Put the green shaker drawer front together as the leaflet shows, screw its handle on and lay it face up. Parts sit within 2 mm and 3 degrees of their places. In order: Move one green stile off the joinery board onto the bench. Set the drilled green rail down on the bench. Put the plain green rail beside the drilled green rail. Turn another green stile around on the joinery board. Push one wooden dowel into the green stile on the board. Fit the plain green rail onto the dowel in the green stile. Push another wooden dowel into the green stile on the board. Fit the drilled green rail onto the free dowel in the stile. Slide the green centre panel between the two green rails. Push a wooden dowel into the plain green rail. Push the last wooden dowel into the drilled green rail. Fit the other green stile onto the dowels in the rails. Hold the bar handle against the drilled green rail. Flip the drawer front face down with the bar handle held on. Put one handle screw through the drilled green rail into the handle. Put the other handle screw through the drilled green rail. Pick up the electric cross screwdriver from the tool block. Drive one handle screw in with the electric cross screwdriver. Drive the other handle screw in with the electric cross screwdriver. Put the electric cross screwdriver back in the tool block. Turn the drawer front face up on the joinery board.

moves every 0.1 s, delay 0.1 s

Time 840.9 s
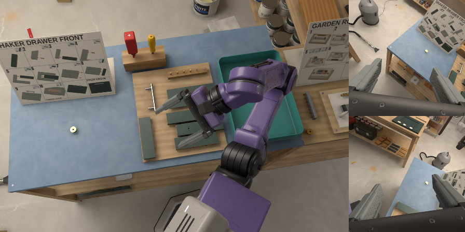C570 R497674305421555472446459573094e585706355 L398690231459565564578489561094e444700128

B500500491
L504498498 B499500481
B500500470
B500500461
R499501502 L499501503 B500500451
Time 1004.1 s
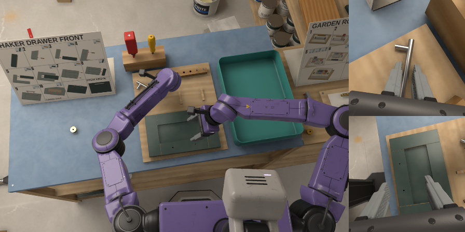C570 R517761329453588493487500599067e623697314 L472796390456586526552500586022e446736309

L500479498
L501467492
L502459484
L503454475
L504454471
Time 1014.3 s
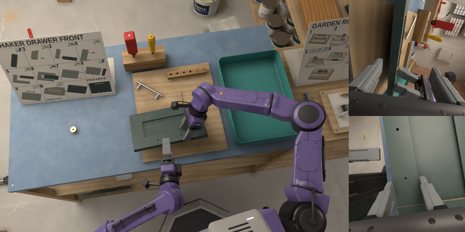C570 R511780331470587462481534592049e602708321 L494772317495534594493406533078e425765224

L498516526
L498512527
L498509526e508503511
L499508524
L499506520
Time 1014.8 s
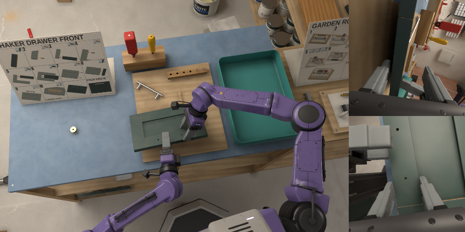C570 R511781331470587462481534592049e602708321 L493779328494534594493406533063e427766228

L499502514
L499498507
L499496503
R500498500500500500500 L500495501
hold
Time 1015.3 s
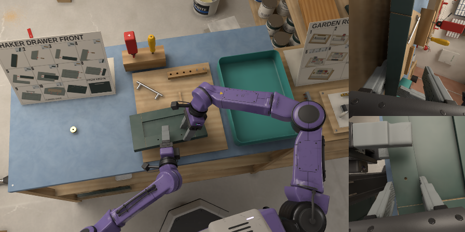C570 R511780331470587461481534592049e602708321 L493780334494534594493406533063e429766231

hold
R501500499
hold
hold
hold
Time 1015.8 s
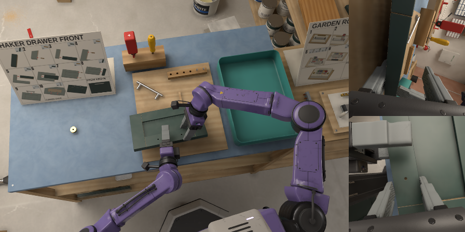C570 R511780331469587461481534592049e602708321 L493780334495534594493406533064e429766231

hold
R500501499501499499513
hold
hold
R500500500500500500500
R500500500
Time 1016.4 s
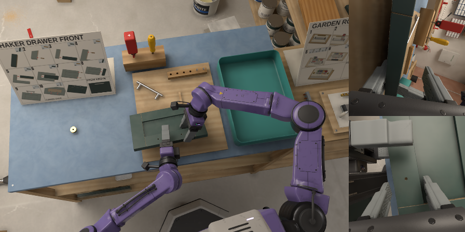C570 R511780331470587461481534592062e602708321 L493779334495534594493406533063e429766231

hold
R500499501
R499491503
R498480507
R497466512500501500500
R495457515501504500504
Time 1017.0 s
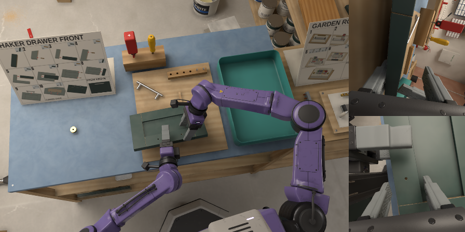C570 R511775333470587461481534592062e601706321 L493779334495534594493406533063e429766231

R490459516503514498500
R484467514505526496507
R479480512508539493500
R477489510510548492507
R476494509511554492500
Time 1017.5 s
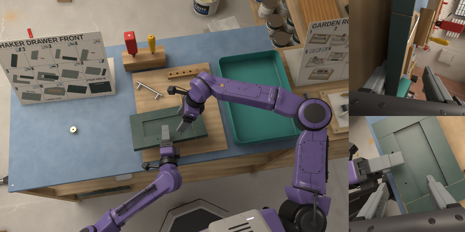C570 R505763339465592481519527594080e601697320 L493779334494534594493406533063e429766231

R476496508511556492507
R476496508512557492500
R477497508512557492507
R478496507513558492500
R481496506512555492500
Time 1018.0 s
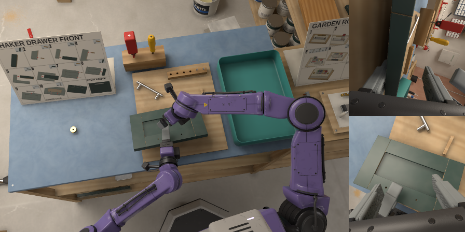C570 R495762343478595521585508553094e586685317 L493779334494533594493406533063e429766231

R487497504509540494500
R493498502
hold
R501500500
hold
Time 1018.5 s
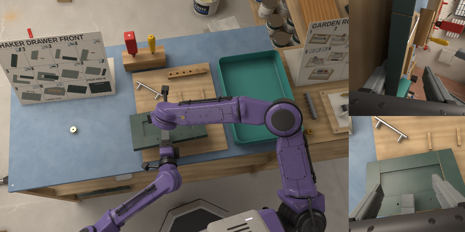C570 R492761344493594533598500521094e574681314 L493779334494534594493406533063e429766231

hold
hold
R495510525508485505476
R491520550515471511460
R489528571521458516460
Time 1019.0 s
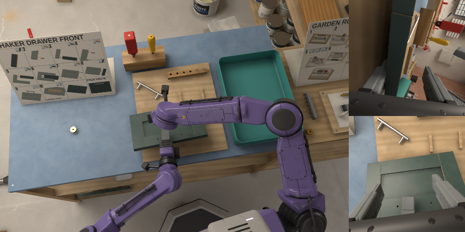C570 R490763350485591538594502533064e576684315 L493779334495533594493406533063e429766231

R488529575522455517460
R489527568522457516469
R490524559520462515500
R491519549517467513500
R495512534512478509500
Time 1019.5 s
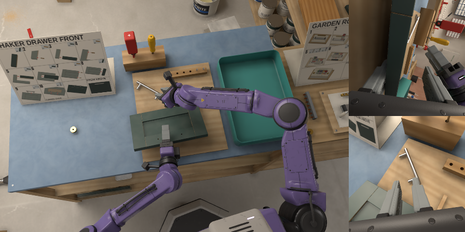C570 R486775376444572540560503580023e587703322 L493779334495534594493406533063e429766231

hold
hold
hold
hold
hold
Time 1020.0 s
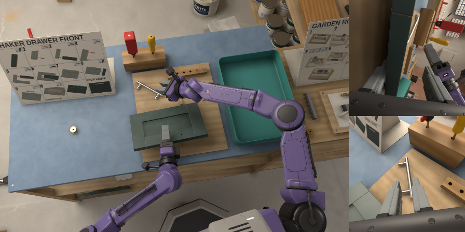C570 R485776381437567538551500586023e588708322 L493779334495534594493406533063e429766231

hold
R494517504
R488533508501500501500
R483545510
R483543511
R485534509
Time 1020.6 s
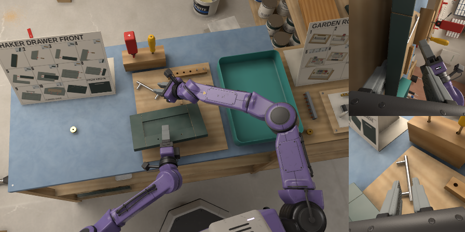C570 R482784383436567538551500586023e583714322 L493779334494534594493406533063e429766231

R489525507
R493517505
R496512503
R498507501
hold
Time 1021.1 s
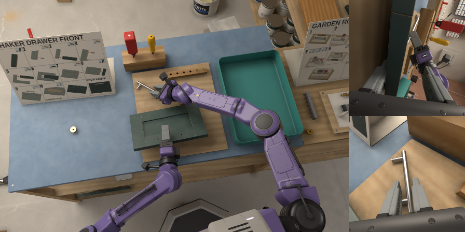C570 R478795386436567538551500586023e575725320 L493779334494534594493406533063e429766231

hold
hold
R500502500500500500477
hold
hold
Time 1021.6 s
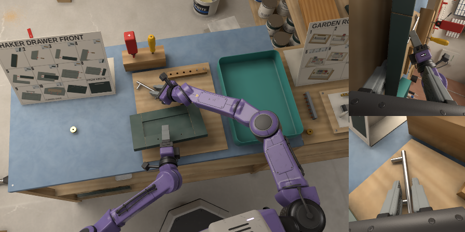C570 R478795386436566539551500586011e575725320 L493779334494533594493406533063e429766231

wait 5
R500488499
R501472497
R502453489
R505444478501500499500
R512445468505497499500
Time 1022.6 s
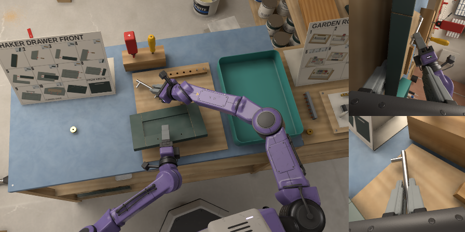C570 R478786385436566539552500586011e580715322 L493779334495534594493406533063e429766231

R520452464511493498500
R530467464519488497500e551476499
R537480465526485496500
R544489466533481495500
R549490464538478495500
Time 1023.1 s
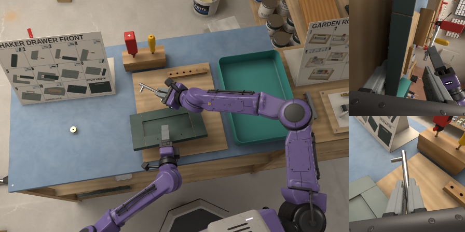C570 R488771371434560545540478589011e600705321 L493779334495534594493406533063e429766231

R553491461542476495500
R556492458544475494500
R557492457546474494500
R558493456546474494500
R550497457540477494500
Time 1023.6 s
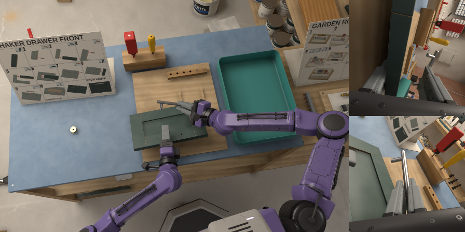C570 R510768355422538549507426567011e632716308 L493779334495534594493406533063e429766231

R538502459530483495500
R521507463519489497500
R508511466
R495511472
R484508480
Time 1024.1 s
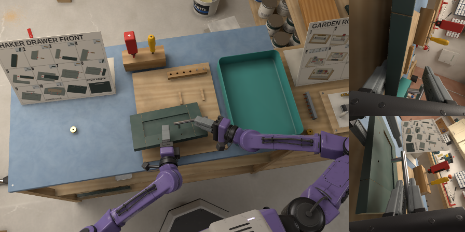C570 R522769340414526544492408539011e644721297 L493779334495534594493406533063e429766231

R475503487
R470501491
R469500493e475506522
R470500493e475507520
R474499493
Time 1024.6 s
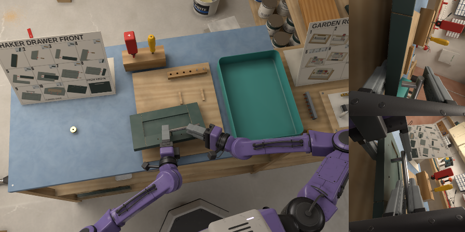C570 R513771334414526544492408538011e637723303 L493779334495534594493406533063e429766231

R479499494
R486499496
hold
hold
hold
